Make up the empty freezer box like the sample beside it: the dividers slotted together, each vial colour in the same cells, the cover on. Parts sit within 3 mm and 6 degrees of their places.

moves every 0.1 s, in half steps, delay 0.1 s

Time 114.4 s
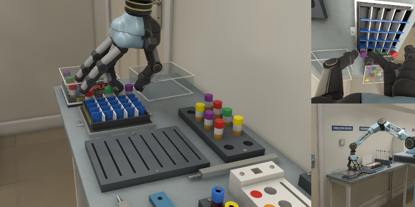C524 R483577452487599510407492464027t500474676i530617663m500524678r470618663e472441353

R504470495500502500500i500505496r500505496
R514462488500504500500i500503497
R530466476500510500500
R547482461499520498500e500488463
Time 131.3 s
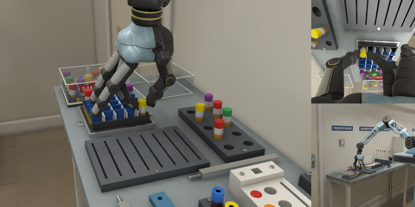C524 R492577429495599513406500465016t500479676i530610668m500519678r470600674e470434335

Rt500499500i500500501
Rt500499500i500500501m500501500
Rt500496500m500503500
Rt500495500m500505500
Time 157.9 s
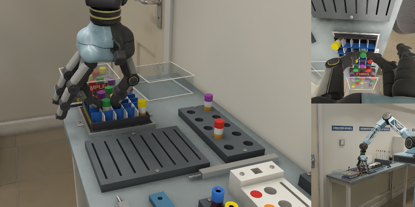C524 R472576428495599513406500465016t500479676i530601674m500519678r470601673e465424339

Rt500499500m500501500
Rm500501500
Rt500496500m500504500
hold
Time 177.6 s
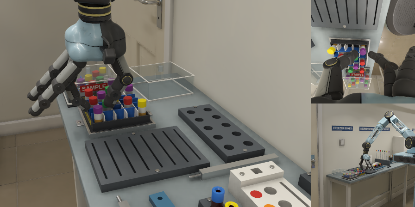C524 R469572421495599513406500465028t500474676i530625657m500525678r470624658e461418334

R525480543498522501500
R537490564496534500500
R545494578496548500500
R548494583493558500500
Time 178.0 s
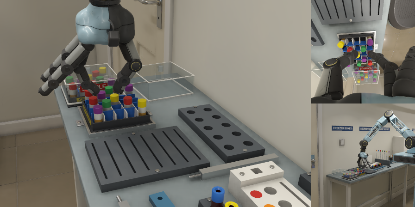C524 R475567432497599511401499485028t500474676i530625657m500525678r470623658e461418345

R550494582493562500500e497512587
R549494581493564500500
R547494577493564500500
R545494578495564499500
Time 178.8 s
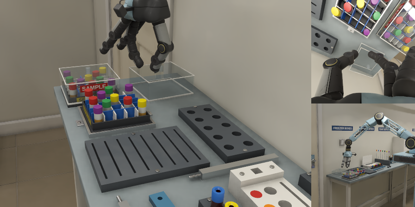C524 R497565467501600500433500574028t500474676i530625657m500525678r470623658e458430383

R543496570496540498500
R533496553496528498500
R522498534499516498500
R512500516
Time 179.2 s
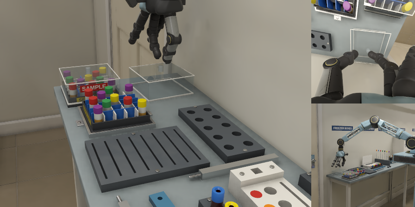C524 R504564480501600497454503589028t500474676i530625657m500525678r470623658e457437393

hold
R500498500500500500500
R498500501
hold
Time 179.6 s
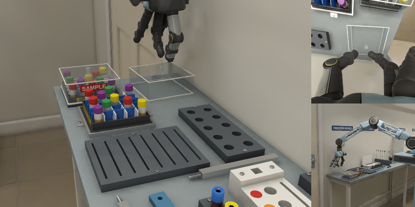C524 R506564482501600497457503590028t500474676i530625657m500525678r470623658e456439395

hold
hold
hold
R497506502t500501500m500497499
R493514504t500504499i500498502m500493498r500499501
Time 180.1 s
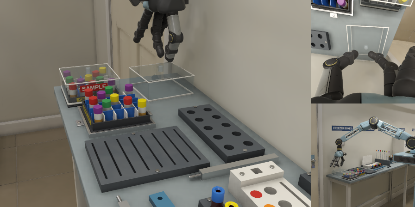C524 R505564483501600497457503590027t500474676i530625657m500524678r470623658e456439396

R487522505t500501500i500500499m500498500r500501499e504510502
R487526505t500504499i500498501m500495499r500499500
R492528502t500500501i500502498m500502501r500502498
R497526502i500505496r500504496
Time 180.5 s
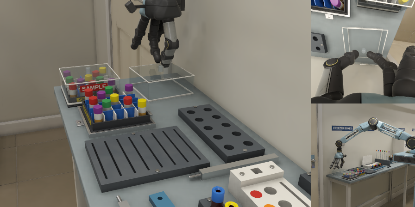C524 R503570484501600497457504590020t500476675i530620662m500520677r470620661e457442397

R500520500i500505496r500505496
R500512500i500503497r500505496
R500506500
Rt500500499i500501499r500501499
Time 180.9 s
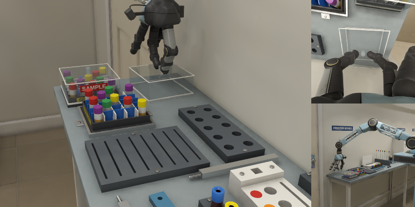C524 R503573484501600497457503590023t500475676i530622659m500521678r470624658e457444398

Ri500504497r500501499
hold
Ri500502498
hold
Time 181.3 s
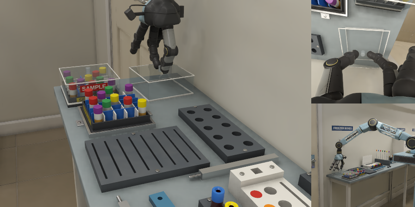C524 R503573484501600497457503590022t500475676i530625657m500521678r470623658e457444398

Rm500502500
Rm500502501
hold
Rm500502501
Rt500501501m500500501r500501499
Rt500504500m500496500
R501500497
Rt500505500m500495500
Rt500505500m500496500r500502498
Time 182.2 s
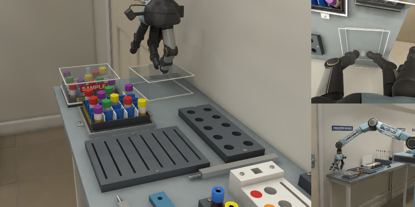C524 R503573484501600497457503590017t500478676i530625657m500518678r470623659e458444397

Rt500505500m500496500
Rt500505500m500495500
R500500500t500502499i500499501m500497499r500502498
R500498500t500505497i500494505m500491496r500499500
R500490500t500509496i500493506m500486494r500495504
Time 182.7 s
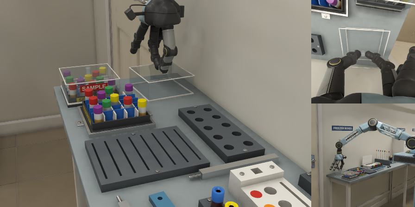C524 R503573484501600497457503590011t500482676i530624657m500516678r470622660e457444397

R500478500i500493506r500493506
R500458500t500509497i500492506m500486495r500494505
R500440500i500492506r500495503
R500430500500502500500i500492506r500495503
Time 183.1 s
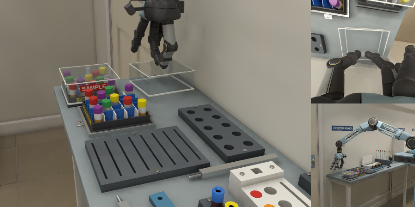C524 R503568484501600497457503590009t500483675i530617664m500515678r470614666e457441397

R497434495i500492505m500486494
R490456483500502500500i500492505
R481478467500502500500
R471492450500502500500i500493504r500505497
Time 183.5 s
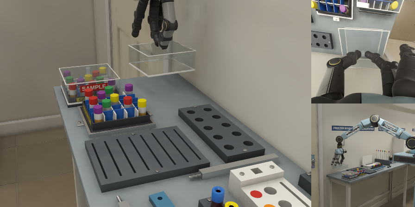C524 R502555482501600497458503591009t500483676i530607671m500514678r470603673e454432393

R464496438500504500500e492452454
R460498431
R459498429498504501500i500497501
R458498432498504501500
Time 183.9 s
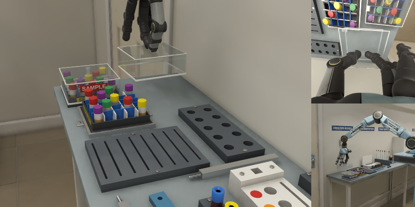C524 R494555467502600497460503592009t500482676i530600674m500514678r470607671e451419382

R460498431i500497501
R460498431501504502500i500496501
R460500431
R460500431498502501500
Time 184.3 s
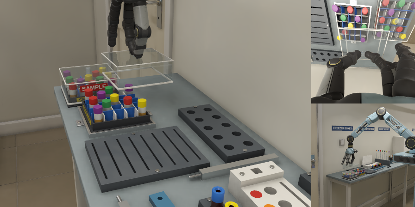C524 R485555452502600498463503593009t500482676i530595676m500514678r470608670e446409373

R462500434498502501500
R467502443498502501500
R474508455498502501500
R486522476
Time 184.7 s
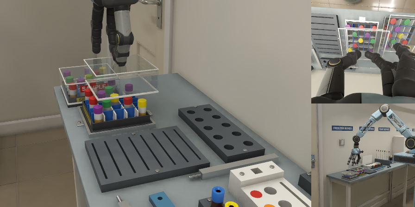C524 R478555440502600497464503593009t500482676i530594676m500514678r470608670e442403369

R496532493
R499534498
R500526500
R500512500
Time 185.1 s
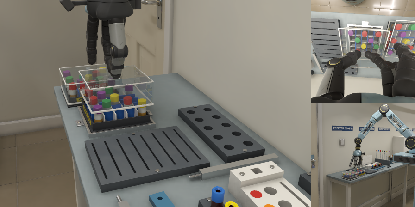C524 R476562437501600497465504593009t500482676i530594676m500514678r470608670e444405370

R500502500
hold
hold
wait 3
R498506501503500501500
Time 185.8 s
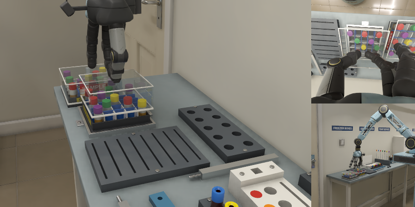C524 R476563437501600497465504593009t500482676i530594676m500514678r470608670e444406370

R498512501505500501500
R500516500505500501500
R500518500
R499520498
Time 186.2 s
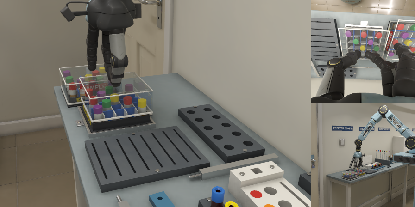C524 R476566437500600500465500594009t500482676i530594676m500514678r470608670e446407370

R500520500
R500516500
R500512500
hold
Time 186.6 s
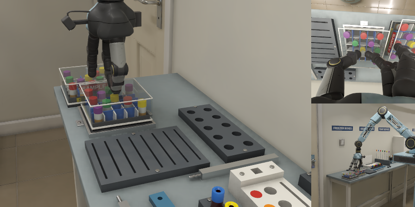C524 R476570437500600500465500594009t500482676i530594676m500514678r470608670e447409371

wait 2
Rt500504498m500493497
Rt500499500m500499500
Rm500501500
hold
Rt500499500m500501500
Ri500502499m500501500r500501499
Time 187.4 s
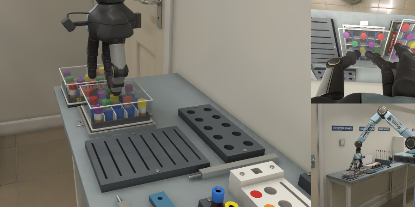C524 R476570437500600500465500594013t500480676i530595676m500517678r470608670e448410372

Rt500495500i500504498m500505500r500502499
Rt500492500i500514493m500509500r500507495
Rt500492500i500522488m500509500r500511492
Ri500520488r500507495
Ri500515489r500507495
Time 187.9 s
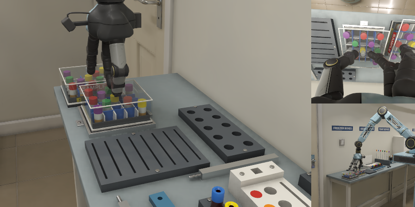C524 R476570437500600500465500594029t500473676i530615665m500525678r470616665e448410372

Ri500509493r500506495
Ri500506495
Rr500505496
R500494500i500501499r500505496
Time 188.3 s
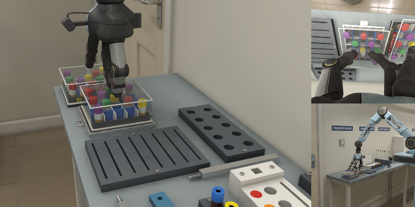C524 R476570437500600500465500594031t500472676i530623658m500526678r470620661e448410372

R500486500i500501499r500504496e500494488
R499472498
R501456497r500503497
R497438499r500503497
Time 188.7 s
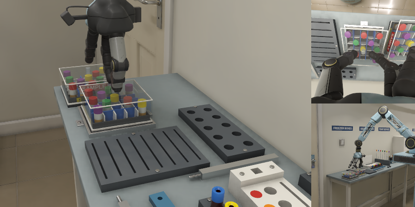C524 R476564437501600500465500594031t500472676i530624657m500526678r470621660e446406368

R494426497
R493424495
R493434495r500503497
R494450497
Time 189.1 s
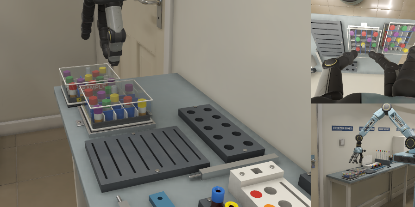C524 R474550436501600500465500594031t500472676i530624657m500526678r470620661e440399363

R496468498
R497482499r500503497
hold
Rr500503497
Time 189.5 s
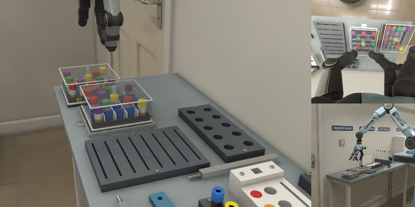C524 R473544436501600500465500594031t500472676i530624657m500526678r470618662e436395360

Rr500506494
hold
hold
hold
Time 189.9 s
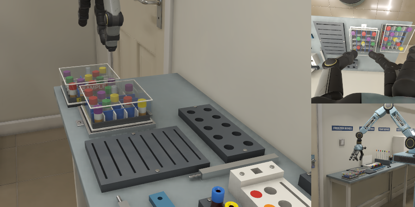C524 R474544436501600500465500594031t500472676i530624657m500526678r470619662e436395360

hold
hold
hold
hold
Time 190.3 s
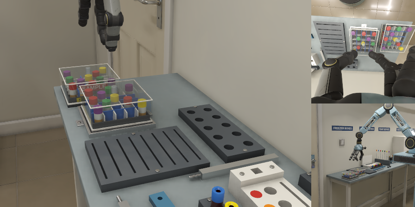C524 R474544436501600500465500594031t500472676i530624657m500526678r470619662e436395360

done
